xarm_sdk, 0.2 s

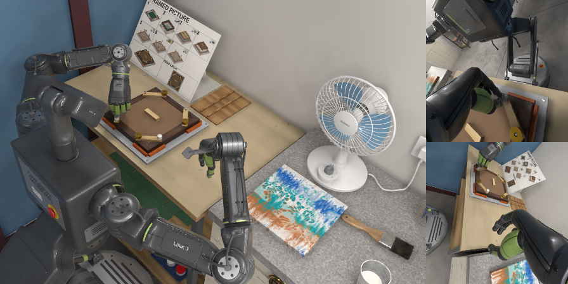R 331 -238 197, 0 0 -100, 49 87 0, 31, tips 15 24 124, 23 70 125, 6 70 125, -10 41 66, -21 39 59. L 353 240 76, 0 0 -100, 70 71 0, 0, tips 15 -36 124, 17 -49 125, 6 -43 73, -10 -40 65, -21 -39 59. Base. Camera -357 -825 1191, 55 46 -70, 70 -71 8
right.set_servo_cartesian([331.3, -237.9, 196.8, -179.8, 0.2, 150.4])
right.set_gripper_position(272)
right.move_thumb(15.0, 23.8, 124.3)
right.move_index(23.3, 69.7, 125.1)
right.move_middle(6.1, 69.6, 125.5)
right.move_ring(-9.8, 40.6, 65.7)
right.move_little(-21.1, 39.5, 59.3)
left.set_servo_cartesian([352.7, 240.2, 76.0, 180.0, -0.1, 135.4])
left.set_gripper_position(0)
left.move_thumb(15.0, -36.0, 123.7)
left.move_index(17.1, -48.7, 124.6)
left.move_middle(6.3, -43.4, 73.4)
left.move_ring(-9.5, -40.0, 65.4)
left.move_little(-21.0, -39.1, 59.2)
base.move(0.0, 0.0, 0.0)

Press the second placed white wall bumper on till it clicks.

right.set_servo_cartesian([331.1, -238.1, 196.8, -179.9, 0.2, 150.4])
right.move_thumb(15.2, 24.0, 124.3)
right.move_index(24.1, 69.9, 124.8)
right.move_middle(5.6, 69.8, 125.6)
right.move_ring(-9.9, 40.6, 65.6)
right.move_little(-21.7, 39.5, 58.8)
left.set_servo_cartesian([352.9, 240.4, 69.5, 180.0, -0.1, 135.4])
left.move_thumb(14.8, -37.5, 124.2)
left.move_index(17.0, -49.4, 125.2)
left.move_middle(6.3, -43.5, 74.4)
left.move_ring(-9.6, -39.8, 66.6)
left.move_little(-21.0, -39.4, 59.2)
base.move(-0.1, 0.1, 0.0)
